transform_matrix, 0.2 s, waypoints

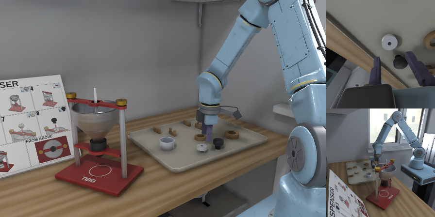R 473 -123 72, -1 1 -100, 87 -49 -1, 48. Base. Camera -119 508 441, 77 -57 -30, -59 -81 1
matrix: 0.490 0.871 -0.006 0.473 0.871 -0.490 0.005 -0.123 0.002 -0.008 -1.000 0.072; gripper: 0.048
base: 0.000 0.000 0.000

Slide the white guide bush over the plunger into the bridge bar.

matrix: 0.493 0.870 -0.004 0.472 0.870 -0.493 0.001 -0.123 -0.001 -0.004 -1.000 0.072
